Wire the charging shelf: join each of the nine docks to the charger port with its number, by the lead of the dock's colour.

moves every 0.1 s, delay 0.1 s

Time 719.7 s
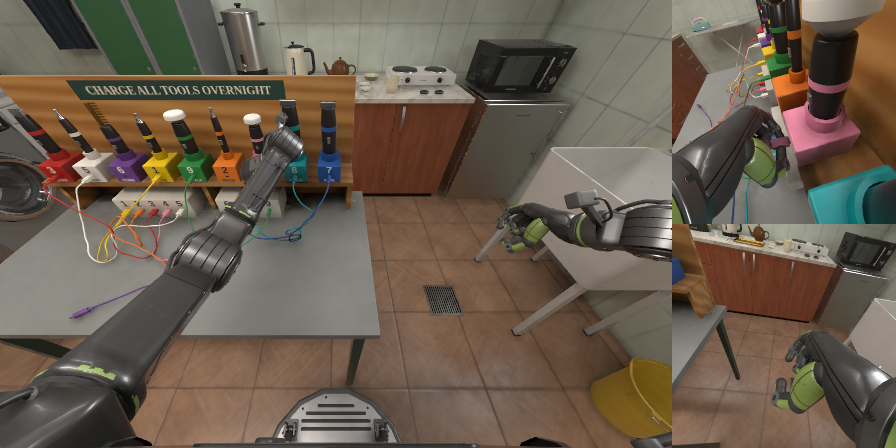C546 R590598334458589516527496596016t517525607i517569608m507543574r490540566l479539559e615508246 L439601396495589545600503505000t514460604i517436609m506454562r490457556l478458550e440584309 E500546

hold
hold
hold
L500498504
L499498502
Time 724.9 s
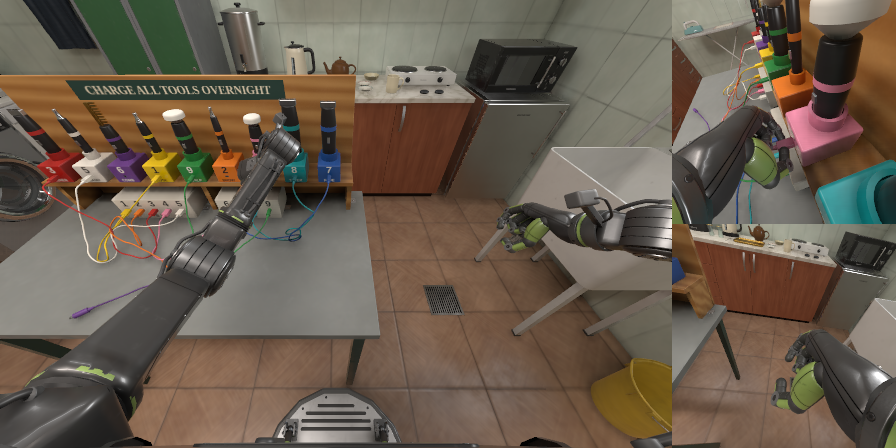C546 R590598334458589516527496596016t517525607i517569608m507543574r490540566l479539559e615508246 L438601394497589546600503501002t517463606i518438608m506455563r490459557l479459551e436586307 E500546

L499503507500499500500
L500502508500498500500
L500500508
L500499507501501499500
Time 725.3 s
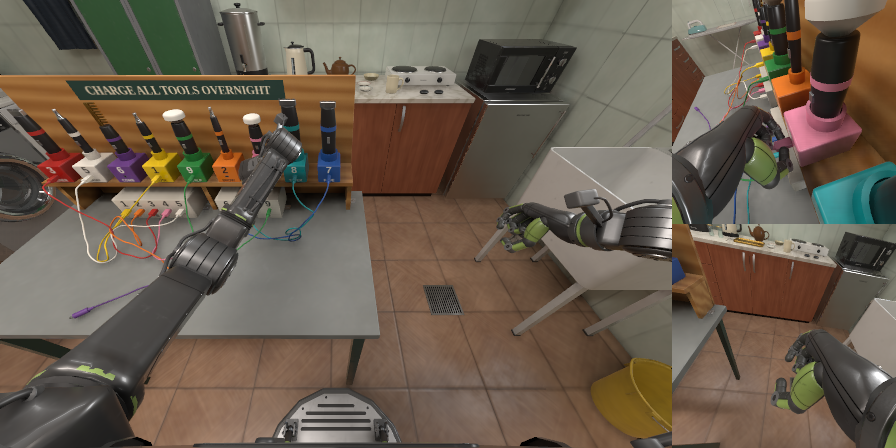C546 R590598334458589516528496596016t517525607i517569608m507543574r490540566l479539559e615508246 L438601395495589546600504503002t517463605i518438608m506455563r490458556l478458551e437585308 E500546

L500499507500503499500
L499500505
hold
hold
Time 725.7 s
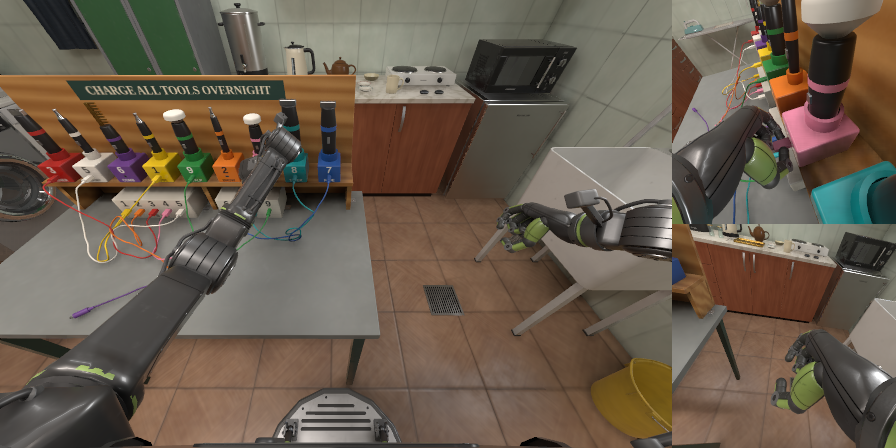C546 R590598334458589516527496596016t517525607i517569608m507543574r490540566l479539559e615508246 L438601396497589545600503501002t517463605i518438608m506455563r490458556l478458551e437585308 E500546

hold
L499500503
L499499501
L498498500500501500500
L498498498500502500500
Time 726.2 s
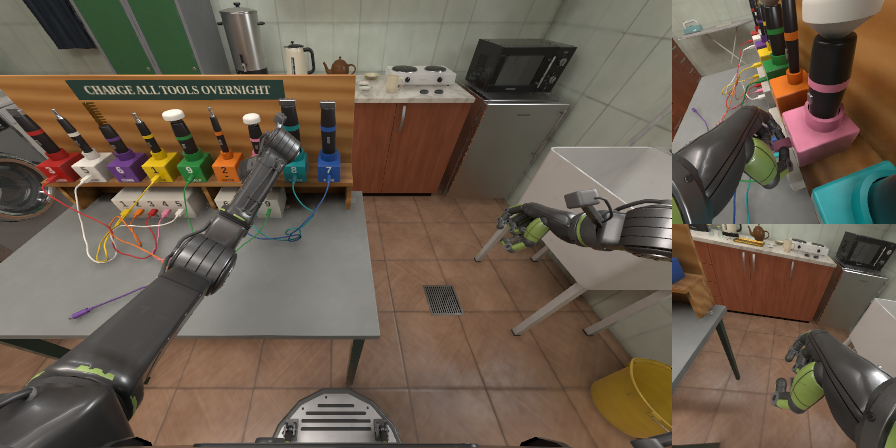C546 R590598334458589516528496596016t517525607i517569608m507543574r490540566l479539559e615508246 L438601395497589546600503501002t517463606i518438608m506455563r490458556l478458551e436586307 E500546

L498498498
L498497498
hold
hold
Lt502485490i503518490
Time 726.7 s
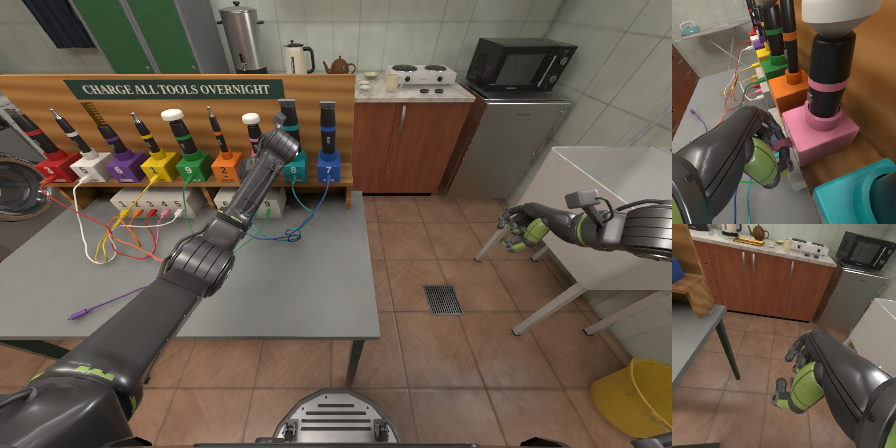C546 R590598333458589516527496596016t517525607i517569608m507543574r490540566l479539559e615508245 L438601394498589545600503499002t518464606i519438608m506455563r490458556l478458551e435586306 E500546

L499498498t499500500i500501500
L500498498t500502500i500498500
L501497498t500504500i499495500
L501492496t500504501i499495500
L500488492t500500499i499500500
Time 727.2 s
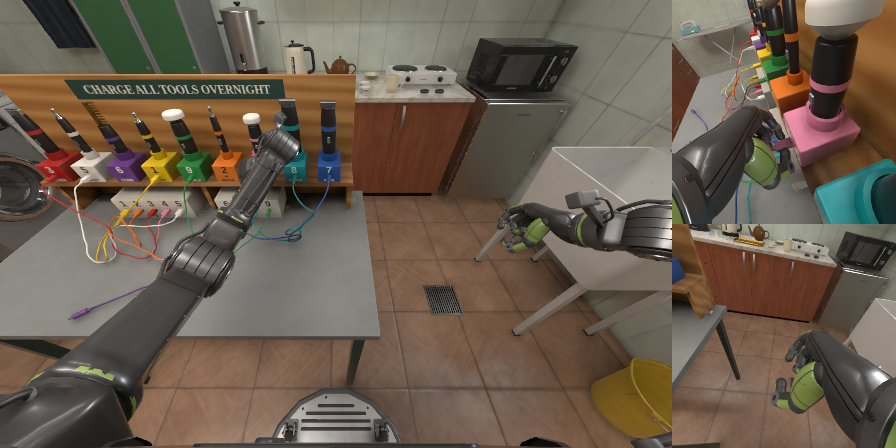C546 R590598333458589516527496596016t517525607i517569608m507543574r490540566l479539559e615508245 L439599394498589546600503499008t518467606i518434608m506455563r490458556l478458551e436586306 E500546

L499488484t499507500i499496499m500501505r500502503l500501501
L499491477m500502507r500502506l501502505
L499492471500501500500m500501508r500500505l500502504e494518490
L500492467t500503500i500499500m500500506r500500503l501501506e519531483
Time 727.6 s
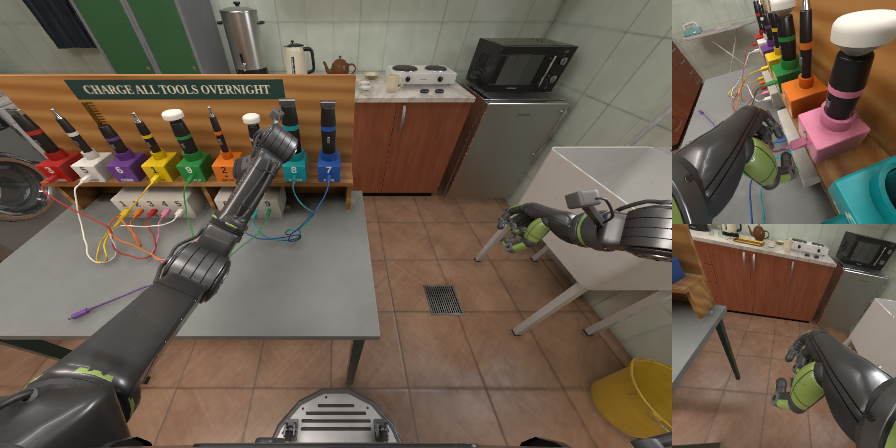C546 R590598334458589516527496596016t517525607i517569608m507543574r490540566l479539559e615508245 L439595385498589546600503499015t517474606i517431608m506457569r490460561l479460554e433591303 E500546

L495494464500504500500m500500504r500500502e529538477
L489498464499509500500m500500503r500500502l501500504e514535475
L484500470499514500500r500500502l500500502e495527478
L481502481500517500500r500500502
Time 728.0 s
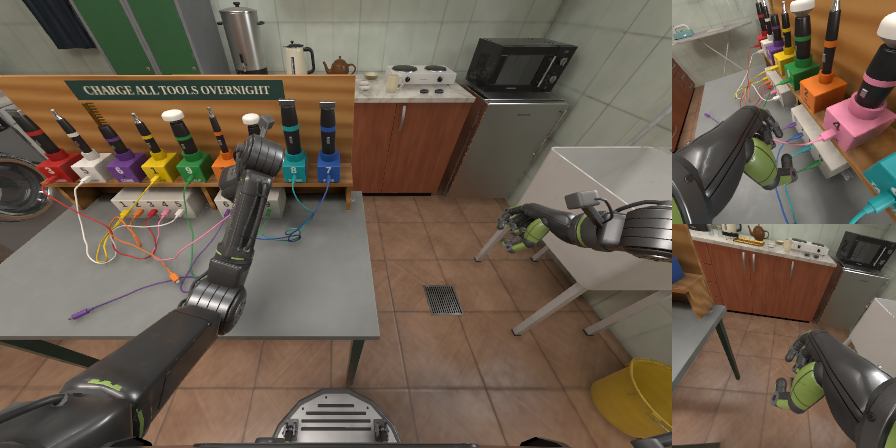C546 R590598334458589516528496596016t517525607i517569608m507543574r490540566l479539559e615508245 L435594370504589546599503485016t517475606i517431608m506457574r490459564l479461559e438606294 E500546

L480504488500518500500r500500502
L481504490499519500500
L482504491500519501500
L483503491500519500500
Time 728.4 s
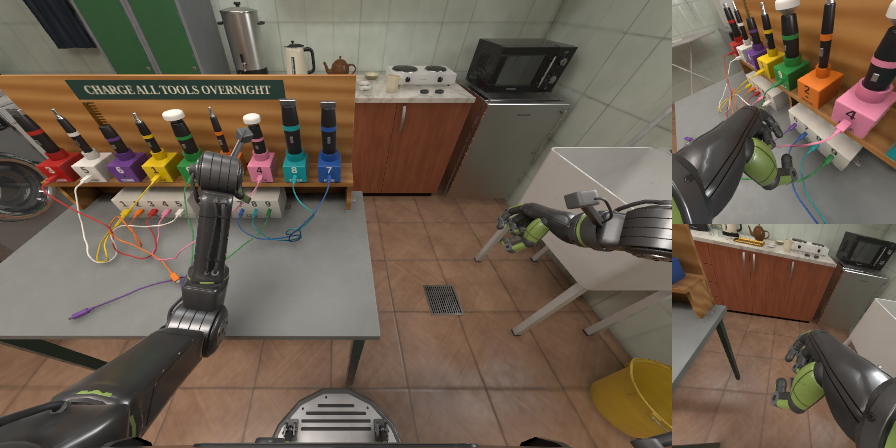C546 R590598334458589516527496596016t517525607i517569608m507543574r490540566l479539559e615508245 L427596366516589542591504458016t517475606i517431608m506457574r490459565l479461559e428612286 E500546

L482503490500519500500
L481503490500519500500
L481504490500519500500
L482504491500519500500
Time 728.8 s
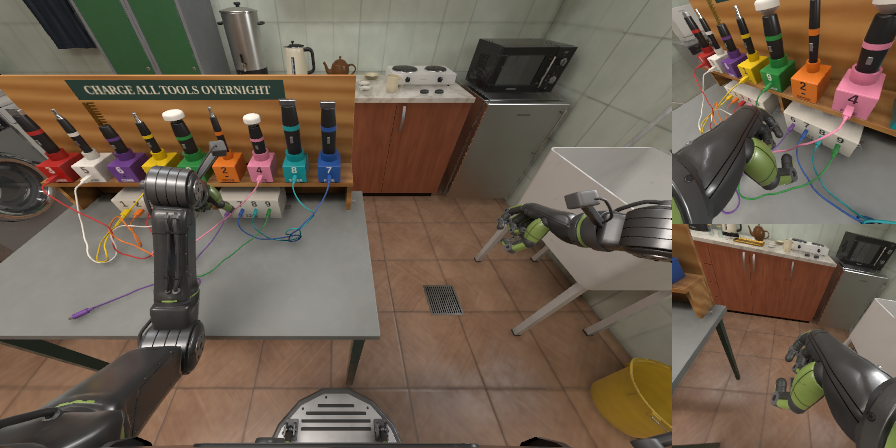C546 R590598334458589516527496596016t517525607i517569608m507543574r490540566l479539559e615508246 L420598362527589536575504434016t517475606i517431608m506457574r490459565l479461559e418615279 E500546

L482504491500519500500
L482503491500518500500
L482503490500519500500
L482504490500519500500
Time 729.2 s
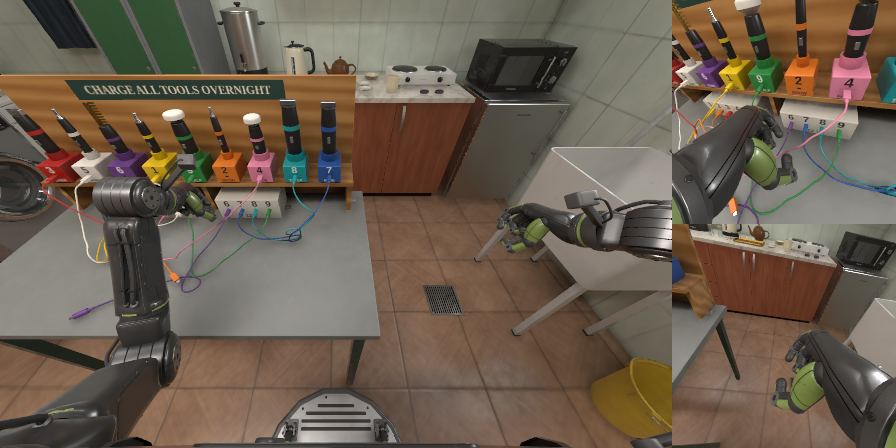C546 R590598334458589516527496596016t517525607i517569608m507543574r490540566l479539559e615508246 L413600358536590526552504415016t517475606i517431608m506457574r490459565l479461559e410615273 E500546

L482503491500519500500
L483503491500519500500
L483504491500519500500
L483504490500519500500
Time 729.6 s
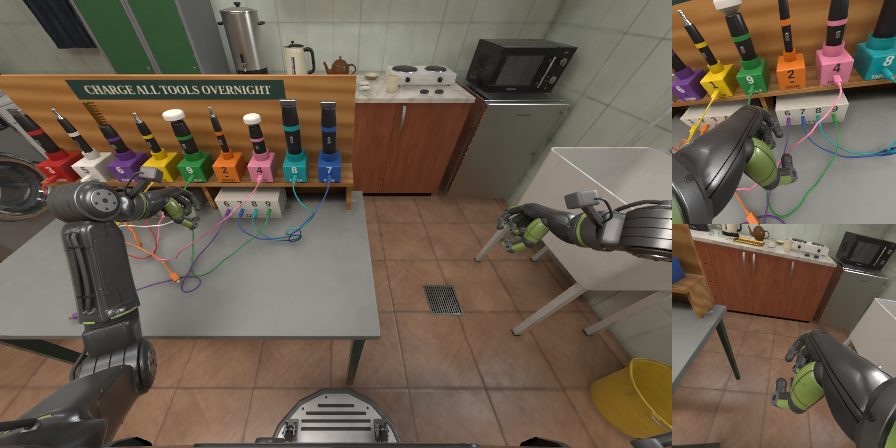C546 R590598334458589516527496596016t517525607i517569608m507543574r490540566l479539559e615508246 L406602354541590514525504403016t517475606i517431608m506457574r490459565l479461559e402612270 E500546

L483503490500519500500
L483503491500519500500
L483503491501519500500
L483503491501518501500
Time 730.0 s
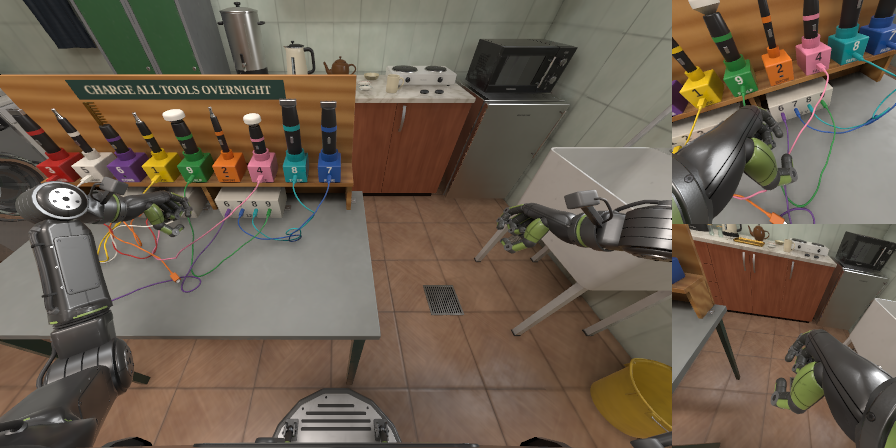C546 R590598334458589516527496596016t517525607i517569608m507543574r490540566l479539559e615508246 L399603349544590502496504400016t517475606i517431608m506457574r490459565l479461559e395608269 E500546

L483503491500518501500
L484503491500519501500e483483502
L484503491500519500500e481480499
L484503491500519500500e479477498
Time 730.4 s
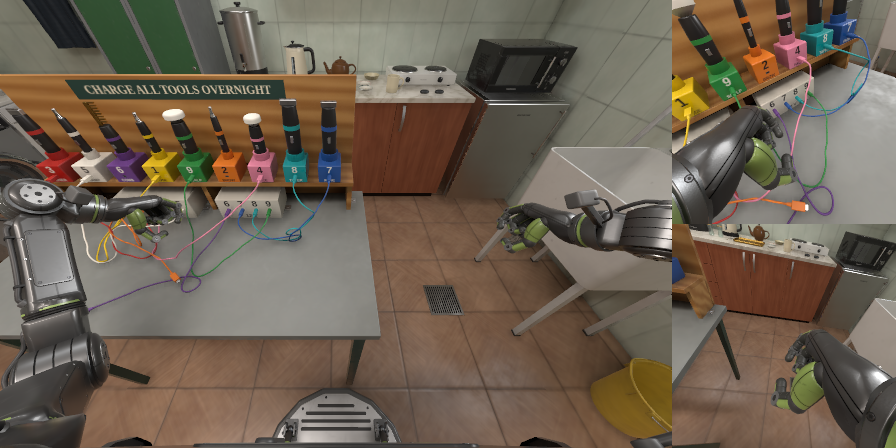C546 R590598334458589516528496596016t517525607i517569608m507543574r490540566l479539559e615508246 L391605345542590490468504405016t517475606i517431608m506457574r490459565l479461559e388601269 E500546

L484503491501519500500e479475498
L484503490501519501500e482474500
L484505490501519501500e488476505
L485509491500519500500e493478509
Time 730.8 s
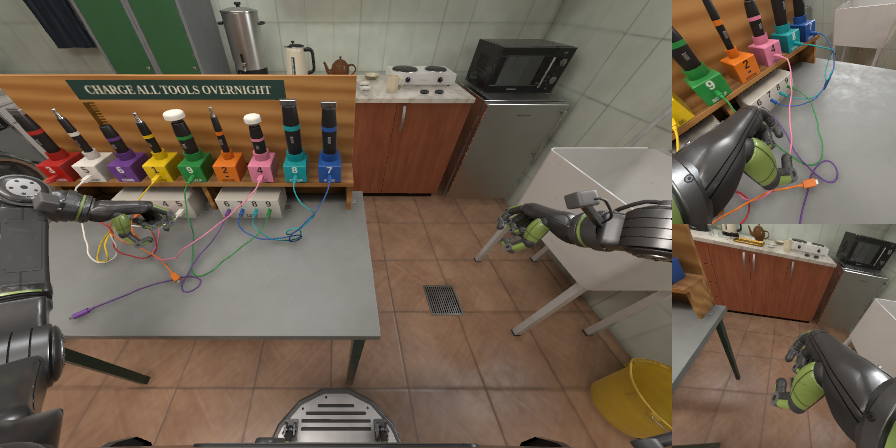C546 R591598334458589516528496596016t517525607i517569608m507543574r490540566l479539559e616509246 L384608341536591479442505419016t517475606i517431608m506457574r490459565l479461559e381590270 E500546

L487519492500516500500e496484510
L489530494501512501500
L493533496501508501500
L497528498
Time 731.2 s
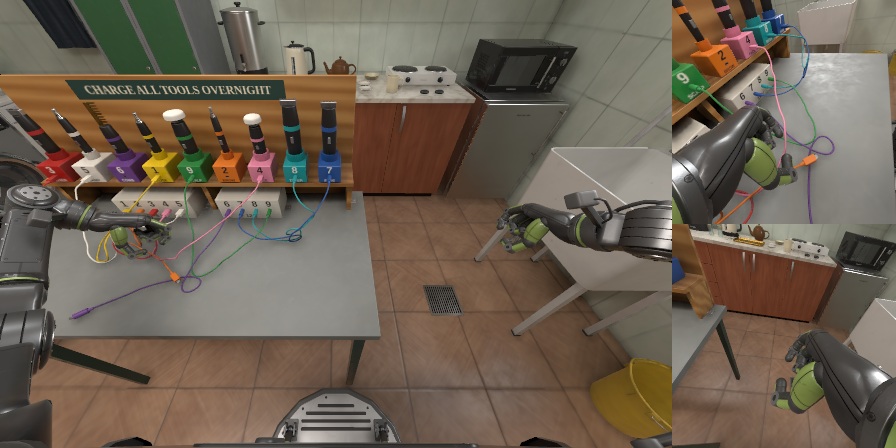C546 R591598334458589516528496596016t517525607i517569608m507543574r490540566l479539559e616508246 L379619339532591473427505431016t517475606i517431608m506457574r490459565l479461559e381586274 E500546

L500517500500501500500
L500506499
L500500499
hold
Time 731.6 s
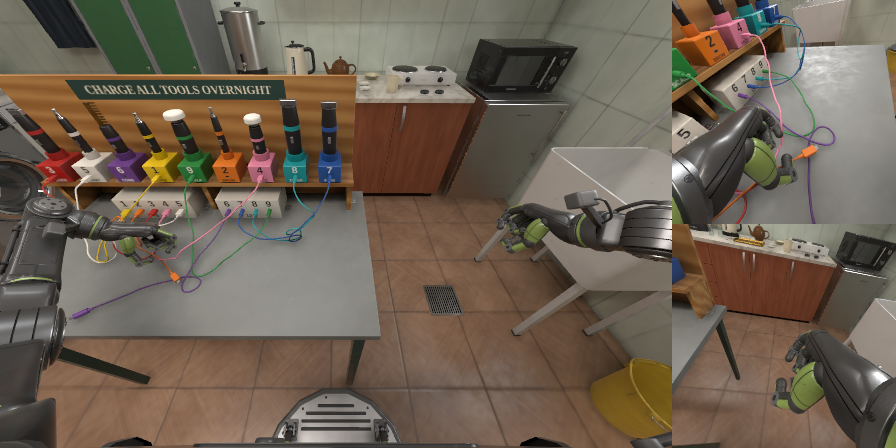C546 R591598334458589516527496596016t517525607i517569608m507543574r490540566l479539559e616508245 L379624339532591473427505432016t517475606i517431608m506457574r490459565l479461559e382587275 E500546

hold
hold
hold
L502498500
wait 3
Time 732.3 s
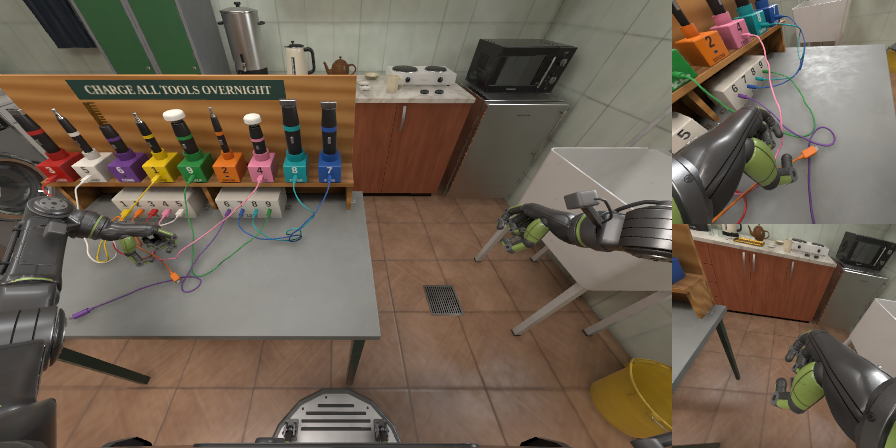C546 R591598334458589516528496596016t517525607i517569608m507543574r490540566l479539559e616508246 L379624339531591473427505432016t517475606i517431608m506457574r490459565l479461559e382587275 E500546

L503506494499497500500t500498500i500502500
L507513489498494499500t501495499i501505498m500500498r500500499l500500499
L509517486498492498500t500497500i500503499m500500499r500501500l500501500
L509518486498492498500t500501500i500499500m500500501r500500501l500500501
